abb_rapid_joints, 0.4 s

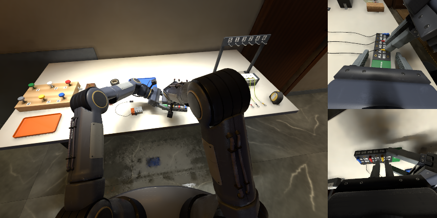R joints -46 49 -35 94 -18 25 43, 587 -69 54, 50 -7 -86, 14 99 0, 14. L joints -1 68 7 55 36 67 70, 609 -45 34, -12 -86 -50, -99 14 0, 80. Torso joints 422. Camera 52 -2 632, 65 -2 -76, -3 -100 0
T_ROB_R: MoveAbsJ [-45.7,48.6,-35.3,93.6,-17.6,24.6,42.8], vmax, fine, tool0;
T_ROB_R: g_MoveTo 13.9;
T_ROB_L: MoveAbsJ [-1.1,68.2,7.3,54.8,36.2,67.4,70.0], vmax, fine, tool0;
T_ROB_L: g_MoveTo 79.8;
Set_torso [421.5];

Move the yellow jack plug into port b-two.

T_ROB_R: MoveAbsJ [-45.0,40.9,-35.4,93.8,-18.6,30.1,38.5], vmax, fine, tool0;
T_ROB_L: MoveAbsJ [0.0,62.9,6.8,54.1,35.4,72.9,73.0], vmax, fine, tool0;
